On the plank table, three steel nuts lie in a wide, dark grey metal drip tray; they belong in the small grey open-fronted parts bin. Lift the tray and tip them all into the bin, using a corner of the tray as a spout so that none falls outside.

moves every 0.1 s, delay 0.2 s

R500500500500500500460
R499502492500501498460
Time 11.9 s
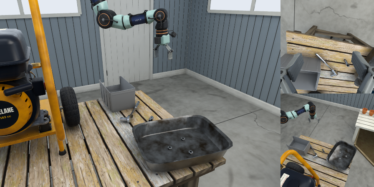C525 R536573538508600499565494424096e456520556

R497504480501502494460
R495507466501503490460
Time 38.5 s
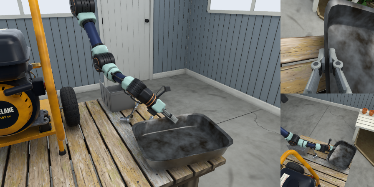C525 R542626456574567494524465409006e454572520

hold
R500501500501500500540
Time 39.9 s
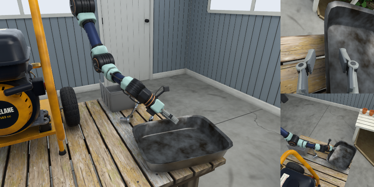C525 R540624457574567494524466409050e453573521

R475457507
R475457506
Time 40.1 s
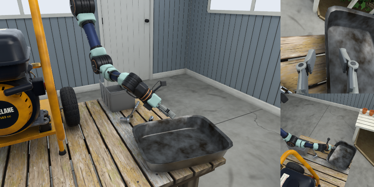C525 R535617458574567494524465409050e449576524

R475458506
R478464505
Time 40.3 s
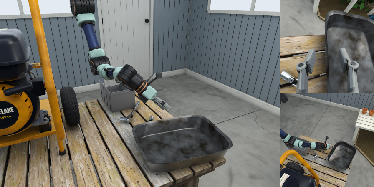C525 R530608460574567494523465409050e446579526

R482472504
R489481502
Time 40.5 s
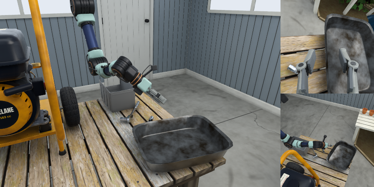C525 R525599461574567494523465409050e444580528

R494491501
hold
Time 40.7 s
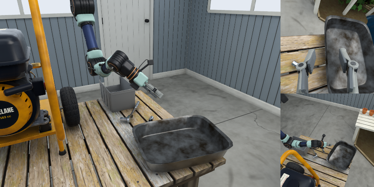C525 R521594462574567494523465409050e442581528

R500500500
hold
